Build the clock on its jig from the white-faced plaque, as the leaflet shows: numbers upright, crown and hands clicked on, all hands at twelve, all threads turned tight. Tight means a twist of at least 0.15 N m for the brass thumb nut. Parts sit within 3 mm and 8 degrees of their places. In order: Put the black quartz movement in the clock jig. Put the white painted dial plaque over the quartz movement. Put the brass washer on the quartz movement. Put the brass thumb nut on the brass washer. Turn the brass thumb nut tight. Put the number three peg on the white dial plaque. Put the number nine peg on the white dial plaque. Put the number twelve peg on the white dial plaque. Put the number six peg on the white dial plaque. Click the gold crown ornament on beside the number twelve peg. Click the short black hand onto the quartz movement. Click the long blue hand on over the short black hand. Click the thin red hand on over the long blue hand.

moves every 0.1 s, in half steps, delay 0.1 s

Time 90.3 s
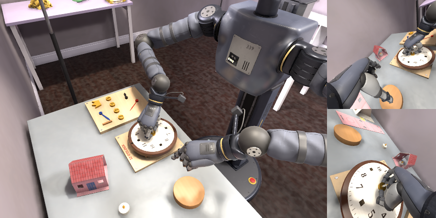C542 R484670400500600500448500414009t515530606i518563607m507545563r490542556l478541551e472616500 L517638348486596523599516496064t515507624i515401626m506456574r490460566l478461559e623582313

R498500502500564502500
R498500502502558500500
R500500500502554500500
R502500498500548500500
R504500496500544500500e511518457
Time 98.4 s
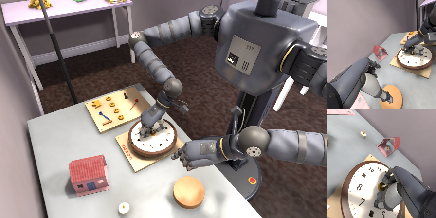C542 R485669400500600501421501438020t517522606i517572608m506544574r490540566l479539560e468606483 L517638348486596523599516496064t515507624i515401626m506456574r490460566l478461559e623582313

R500504500498428498500i500495500
R500502500498458500500i500495500
R500500500498484500500i500495500
Rt501502500i501495500
Rt500503500i500500499
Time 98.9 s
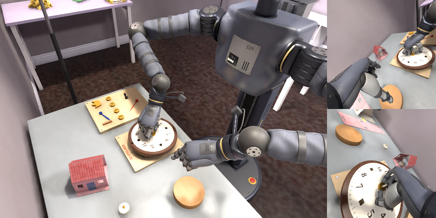C542 R485669400499600500456500410012t517527606i517565608m506544574r490540566l479539560e466600495 L517638348486596523599516496064t515507624i515401626m506456574r490460566l478461559e623582313

R500502500t500500499i500498499
R500502500500502500500t500504498i501494497m500500498r500500498l500500498
R500500500502506500500t501508497i502489496m500500497r500500497
R500500500500524500500t501510496i502488494m500500497r500500497l501500497
R500500500500542500500t501511496i502487495m500500497r500500497e502516476
R500502502500554500500i502487494m500500497r500500497l501501498
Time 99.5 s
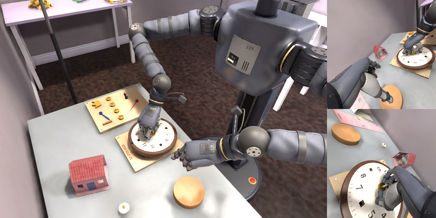C542 R485670400500600500449500414010t516528606i518564608m506544571r490540563l479539557e467602494 L517638348486596523599516496064t515507624i515401626m506456574r490460566l478461559e623582313

R500502502500560500500m500500497r500500497l501501498
R500502502500560500500m500500497r500500497l500500498
R498502504500558500500t506511495m500500497l500500498e510524453
R498500506502552500500i502489495m500500497r500501497l500500498
R498500506502546502500
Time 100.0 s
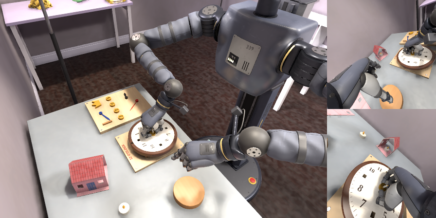C542 R485670399500600499412500452009t516529606i518562607m506544567r490540559l479540554e469609483 L517638348486596523599516496064t515507624i515401626m506456574r490460566l478461559e623582313

R500500506502536502500m500500497l500501498
R500500504502526500500
R500500504500516500500m500501498r499501499
hold
hold
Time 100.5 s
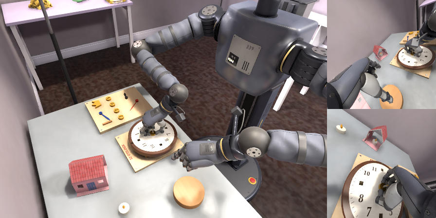C542 R485670400500600500402500479008t518530606i518562608m506544563r490541557l478541551e471613476 L517638348486596523599516496064t515507624i515401626m506456574r490460566l478461559e623582313

R500500502500500500500r500502499l500501499
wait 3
R500500500
hold
R500500502
hold
hold
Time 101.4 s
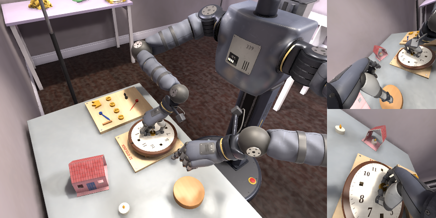C542 R485670399499600499402499480008t518531606i518562608m506545562r490543556l478542550e471613475 L517638348486596523599516496064t515507624i515401626m506456574r490460566l478461559e623582313

Rt501505498i501494498
R498500504t499500500i500499500
R498500506502500498500t500498500i500501500
Rt500497500i500503500
Rt500496500i499504500
Rt499493500i499508500m500499503r500499502l500499501
Rt498493500i498508500m500499507r500496504l501498505
